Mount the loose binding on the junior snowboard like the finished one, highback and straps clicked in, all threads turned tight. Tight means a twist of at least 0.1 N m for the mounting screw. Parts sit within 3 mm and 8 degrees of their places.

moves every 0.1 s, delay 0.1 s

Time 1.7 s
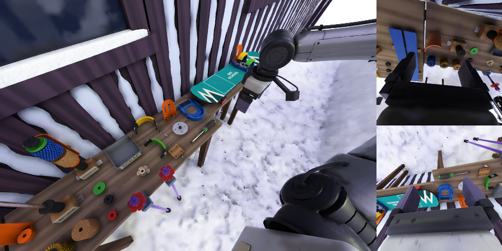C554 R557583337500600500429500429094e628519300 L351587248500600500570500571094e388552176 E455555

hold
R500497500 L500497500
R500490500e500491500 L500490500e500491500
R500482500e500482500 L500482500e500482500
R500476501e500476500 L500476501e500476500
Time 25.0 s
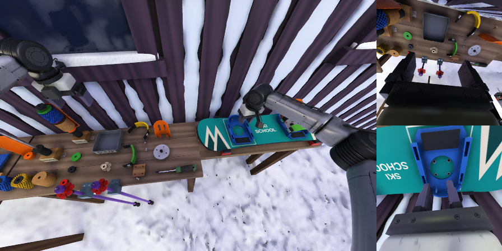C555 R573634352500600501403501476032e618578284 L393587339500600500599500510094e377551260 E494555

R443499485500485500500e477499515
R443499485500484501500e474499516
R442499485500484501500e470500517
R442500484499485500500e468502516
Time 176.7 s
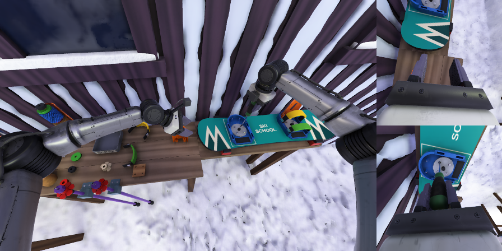C555 R579612357501600499536499407029e617571285 L502614328570571507511500401050e401573280 E494555

R501502500501559500500
R500502500501560500500
R500502500501560500500e502501498
R500502500501560500500
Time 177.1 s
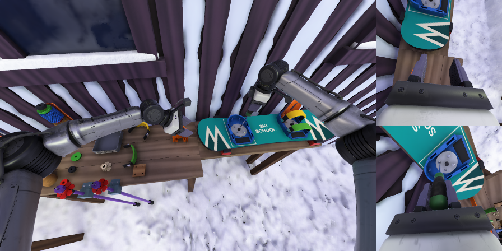C555 R579612357501600500455500411029e618571285 L502614328570571507511500401050e401573280 E494555

R500502500501560500500
R500502499501560500500e501500500
R500502499501560500500
R500502499501559501500
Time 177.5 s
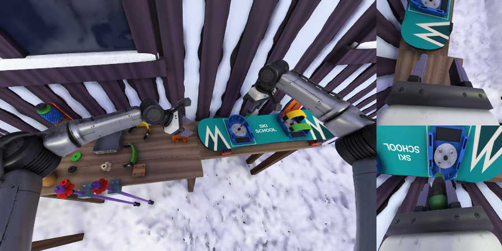C555 R579612356501600499403501474029e618571285 L502614328570571507511500401050e401573280 E494555

R500502500501559500500
R499502500501560500500e501501499
R499502500501559500500
R500502500501559500500
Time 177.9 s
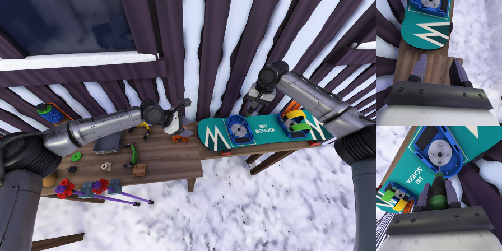C555 R579612356500600499416501554029e618572285 L502615328570571507511500401050e401574280 E494555

R499502500501560500500e501502499
R499502500501560500500
R499502500501559500500
R499502500501559500500e501501499
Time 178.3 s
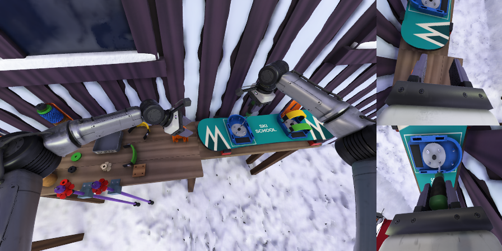C555 R579612356500600499485501599029e618572285 L502614328570571507511500401050e401573280 E494555

R499502500501556500500
R500502500501537500500
hold
hold
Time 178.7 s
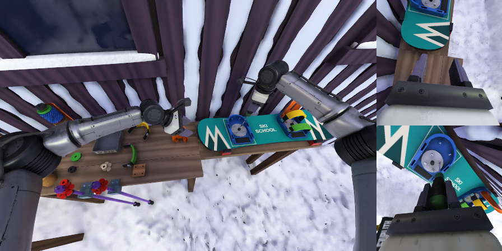C555 R578612356500600500553500585029e618573285 L502614328570571507511500401050e401573280 E494555

hold
R500498501
R500495501500497500500
R500494500500479500500
R500497500500458500500e501497499
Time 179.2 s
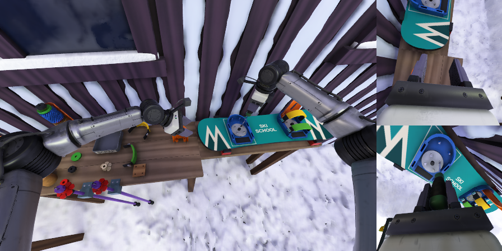C555 R578611356500600500553500585029e618573285 L502614328570571507511500401050e401573281 E494555

R501499500500447500500
R501500500500446500500
R501500500500446500500e501499499
R501501500500445500500
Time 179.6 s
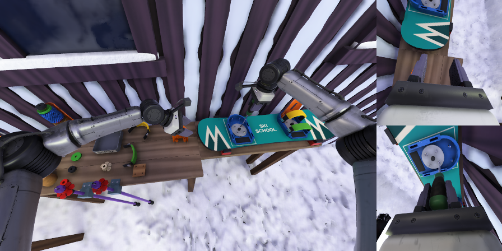C555 R579610356500600500499500600029e618572285 L502614328570571507511500401050e401573280 E494555

R501500500500445500500
R501501500500449500500e500498501
R500503500500467500500
R500505500500488500500
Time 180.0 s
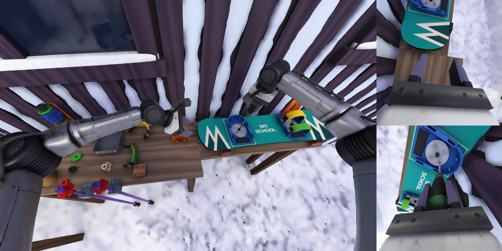C555 R579611356500600500424500565029e618572285 L502615328570571507511500401050e401573280 E494555

R500504500500510500500
R499502501500524500500
R499502500500530500500
R499502500501530500500
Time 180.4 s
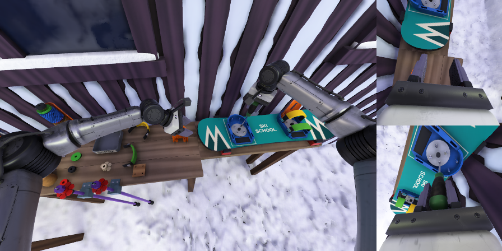C555 R579612356500600500426500568029e618572285 L502614328570571507511500401050e401573280 E494555

R500502500501520500500
R500502500
hold
hold
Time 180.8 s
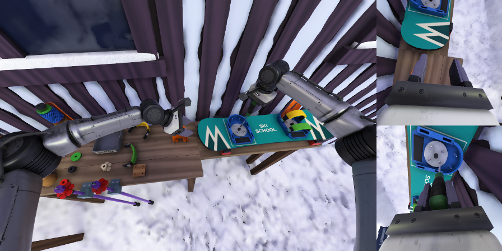C555 R579612356500600500447500585029e618572285 L502614328570571507511500401050e401573280 E494555

R500495500
R500488500500498500500
R501486499500479500500e502492498
R501491498500457500500e503492498
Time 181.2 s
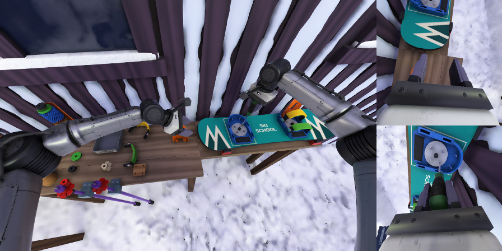C555 R579609356500600500444500583029e618572285 L502614328570571507511500401050e401573281 E494555

R501500496500445500500e504498497
R501502494499442500500e504499497
R501500495500442500500
R501500496500442500500
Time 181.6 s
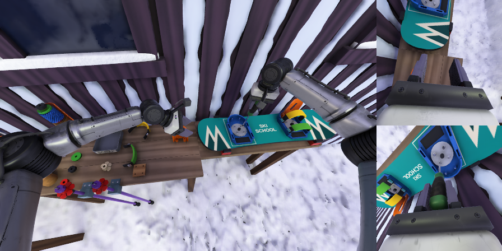C555 R579609354500600500405500530029e620570284 L502615328570571507511500401050e401573281 E494555

R501500496500442500500
R500501495500443500500
R500500496500443500500e503497498
R501500496500442499500e502496499
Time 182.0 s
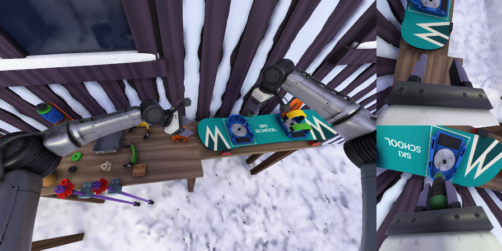C555 R579609352500600500419500442029e621571283 L502614328570571507511500401050e401573280 E494555

R501499496500442500500e503497498
R500501495500442500500
R499501495500442500500
R499501495500442500500
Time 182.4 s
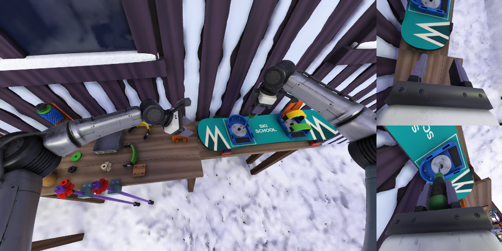C555 R580609351500600500478500402029e623570281 L502614328570571507511500401050e401573280 E494555

R500500495500443500500
R500500495500442500500e503498498
R500500495500442500500e503495498
R500500495500442500500
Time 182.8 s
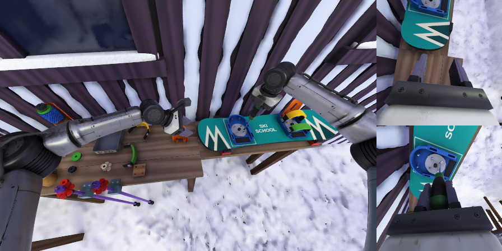C555 R579609348500600500565500424029e624570280 L502614328570571507511500401050e401573280 E494555

R500500496500442500500
R500500497500443500500
R500500498500442500500
R500501498500446500500e501497500
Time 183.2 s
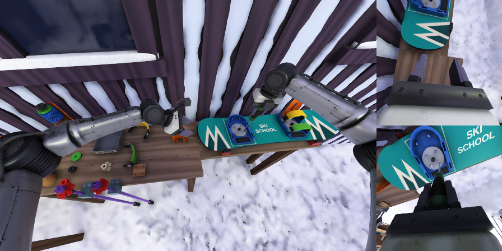C555 R579609347500600500599500486029e625570279 L502614328570571507511500401050e401573280 E494555

R500504499500465500500
R500507500500490500500
R501506501500520500500
R500503501500543500500
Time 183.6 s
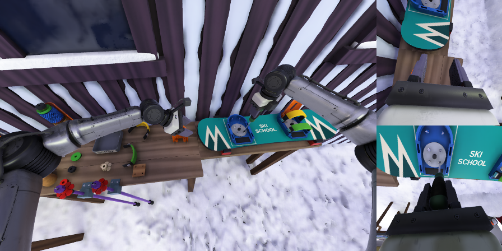C555 R579611346500600500595500533029e625570279 L502614328570571507511500401050e401573280 E494555

R500503500501555500500
R500503500501557500500
R500502501501558500500e500501500
R500502501500558500500
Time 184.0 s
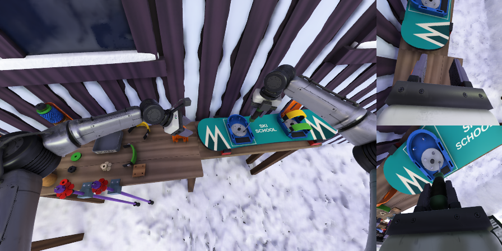C555 R580611347500600500591500459029e625571279 L502614328570571507511500401050e401573280 E494555

R500502501500558500500
R500502500501558500500e502500498
R500502500501558500500
R500502500501558500500
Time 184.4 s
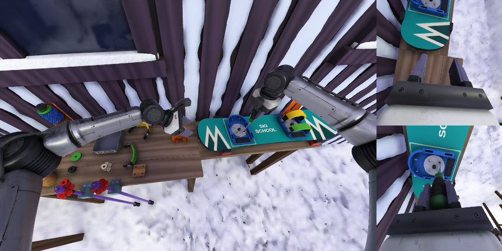C555 R580611347500600500533500405029e625571279 L502614328570571507511500401050e401573280 E494555

R500502500500558500500
R500502500500557500500e501499499
R501502500501557501500
R501502499501558501500
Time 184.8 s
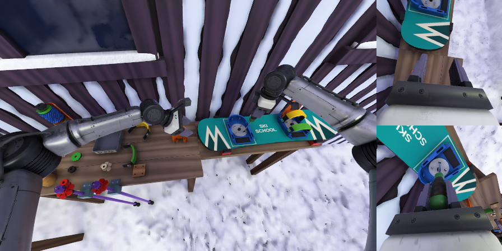C555 R580611347501600499454500411029e625571279 L502614328570571507511500401050e401573280 E494555

R500502499501558500500
R499502500500558500500
R499502500500557500500e500500500
R500502499501557500500
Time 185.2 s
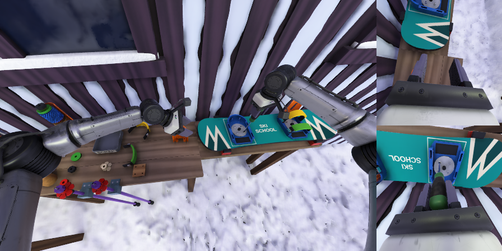C555 R580611346500600499404500473029e625572279 L502614328570571507511500401050e401573280 E494555

R500502499501558500500
R500502499501558500500
R499502500500558500500e500500500
R499502500500557500500
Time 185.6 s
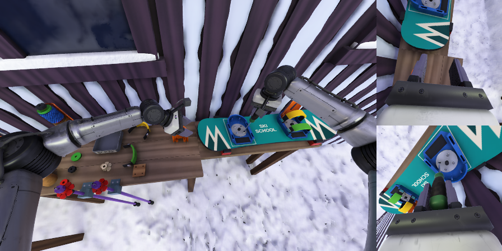C555 R580611346500600500414500551029e626572279 L502614328570571507511500401050e401573280 E494555

R499502500501557500500
R499502500501557500500
R499502500501558500500e501499499
R499502500501558500500
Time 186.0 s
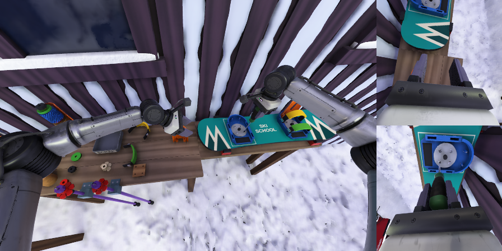C555 R580611346500600500478500597029e625573279 L502614328570571507511500401050e401573280 E494555

R499502500501557500500
R500502501500554500500
R500502501500535500500
hold
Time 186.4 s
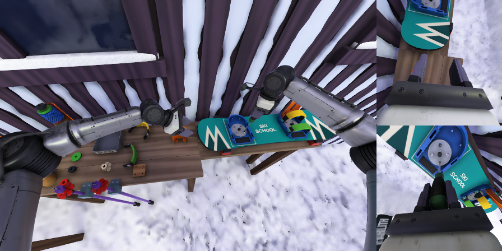C555 R580611346500600499552500586029e625573279 L502614328570571507511500401050e401573280 E494555

R500502499501503500500
hold
R500502500
hold
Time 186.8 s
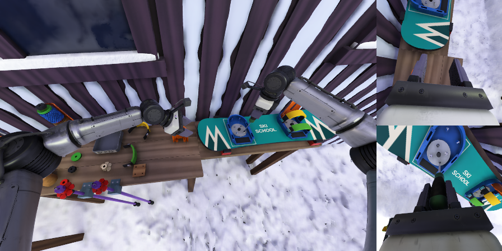C555 R580611346500600500557500582029e625573279 L502614328570571507511500401050e401573280 E494555

R500498500
R500495500500496500500
R500495500500476500500e501495499
R500497500500454500500e501496499
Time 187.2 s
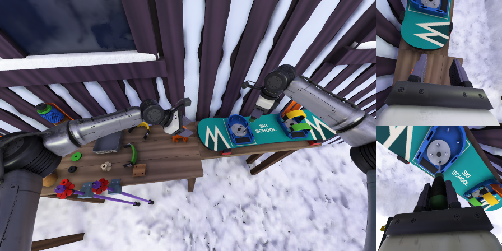C555 R580610346500600500552500585029e625573279 L502614328570571507511500401050e401573281 E494555

R501499500500443500500
R501500500500441500500
R501500500500440500500e501499499
R501500500500440500500
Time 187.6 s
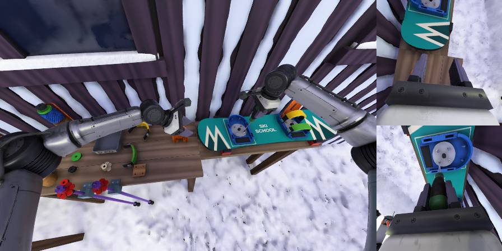C555 R580610346500600500475500597029e625572279 L502615328570571507511500401050e401573280 E494555

R501499501500440500500
R500500501500440500500e500499500
R500500501500440500500
R500500500500440500500
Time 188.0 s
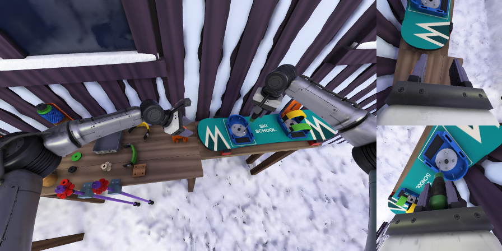C555 R580610346500600500416500554029e626572279 L502615328570571507511500401050e401573280 E494555

R501500500500440500500e501497499
R500500501500440499500
R500499501500440499500
R499500501500440500500
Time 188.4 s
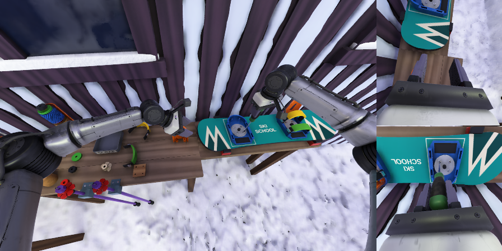C555 R580611347500600500408500461029e626572279 L502615328570571507511500401050e401574280 E494555

R500500501500440500500
R500500501500440500500e501497499
R499500500500440500500
R499499500500440500500
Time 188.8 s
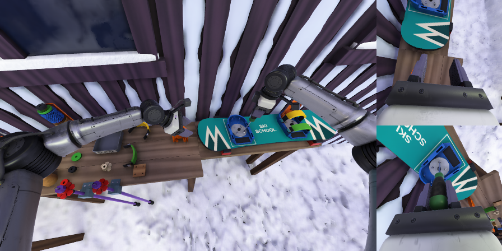C555 R580610347500600500469500405029e625571279 L502615328570571507511500401050e401573280 E494555

R499500500500440500500
R499500500500440500500e500499500
R500500500500440500500
R500500500500444500500
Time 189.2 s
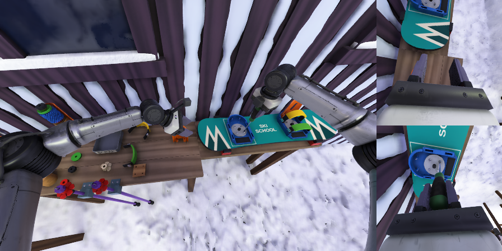C555 R580610347500600500542500409029e625571279 L502614328570571507511500401050e401573280 E494555

R500503500500464500500
R500506500500489500500
R500505500500521500500e501499499
R500502500500545500500e501498499
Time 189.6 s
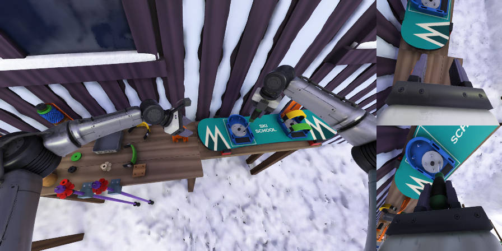C555 R580611347500600500582500442029e625572279 L502614328570571507511500401050e401573280 E494555

R500502500501558500500
R500502500501561500500
R500502500501562500500
R501502500500561500500e501500499
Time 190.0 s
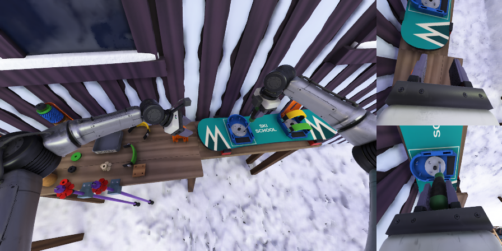C555 R580611347500600500513500401029e625571279 L502614328570571507511500401050e401573280 E494555

R501502500500561500500
R501502500501561500500
R500502499501561500500
R500502499501561500500e502500498
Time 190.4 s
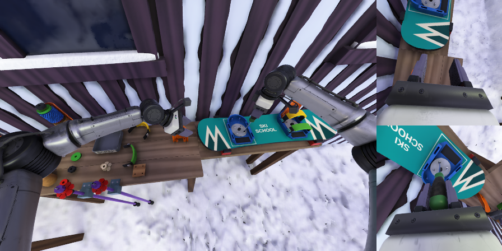C555 R580611347500600500442500419029e625571279 L502614328570571507511500401050e401573280 E494555

R500502500501561500500
R500502500500562500500
R500502500501561500500
R500502499501561500500e502500498
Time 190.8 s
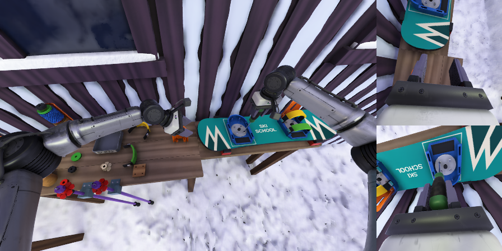C555 R580611346500600499400500502029e625572279 L502615328570571507511500401050e401573280 E494555

R500502499501561500500
R500502500501561500500
R499502500501561500500
R499502500501561500500e501500499
